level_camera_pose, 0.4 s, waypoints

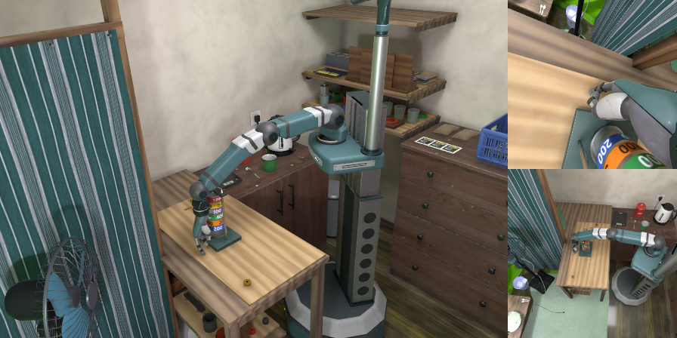R -217 1059 1407, 59 80 13, -78 60 -17, 0, tips 33 78 95, 29 110 122, 6 40 64. Base. Camera 1116, -2 46 89, 100 5 0
R446765602559580513422560483000t500500500i500500500m500500500 B500500500

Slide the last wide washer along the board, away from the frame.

R447765600558580513422560483000t500500501
